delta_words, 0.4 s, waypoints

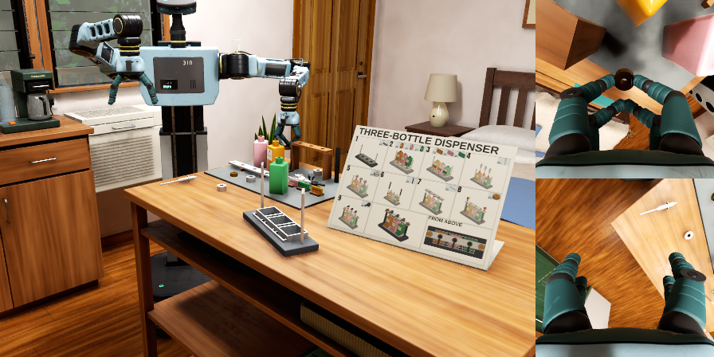R -419 239 1544, 0 100 0, 99 0 13, 112, tips 19 -66 131, 19 66 131, -19 66 131, -19 -66 131. L 82 460 1862, 0 100 0, -96 0 29, 19, tips 19 17 130, 19 -18 130, -19 -5 126, -19 5 126. Base. Camera 548, 0 31 95, 100 -1 0

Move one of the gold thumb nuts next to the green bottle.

R right 0 tipaway 0 L left 50 up 81 near 58 ccw 11 close 15t500476489i500538477m500523485r500477485 B500500500
